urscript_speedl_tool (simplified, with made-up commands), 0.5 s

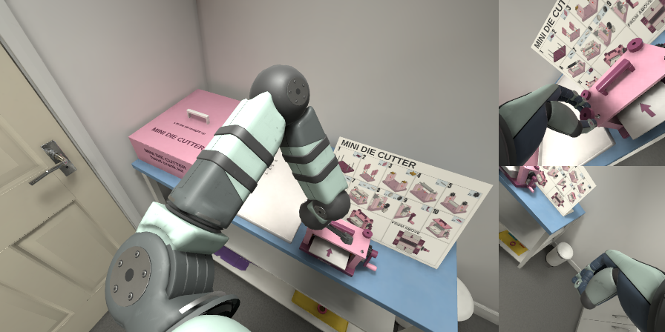R 514 512 -218, 0 100 -1, 55 1 83, 0, tips 18 37 68, 15 38 104, 5 37 62, -9 34 56. L 193 608 359, -1 100 1, -43 0 -91, 19, tips 13 -22 105, 20 -52 105, 6 -54 105, -9 -36 47. Base. Head 54 46. Camera 756, 0 72 70, 100 0 0

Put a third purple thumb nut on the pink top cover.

right: speedl(in_tool([0.000, 0.000, 0.000, 0.00, 0.00, 0.00]), a=5)
right: rq_move(255)
right: set_thumb([0.000, 0.000, 0.000])
right: set_index([0.000, 0.000, 0.000])
right: set_middle([0.000, 0.000, 0.000])
right: set_ring([0.000, 0.000, 0.000])
left: speedl(in_tool([0.000, -0.003, 0.014, -0.01, 0.02, -0.11]), a=5)
left: rq_move(242)
left: set_thumb([0.000, 0.000, 0.000])
left: set_index([0.000, 0.000, 0.000])
left: set_middle([0.000, 0.000, 0.000])
left: set_ring([0.000, 0.000, 0.000])
set_base([0.000, 0.000, 0.000])
set_head([0.00, 0.00])
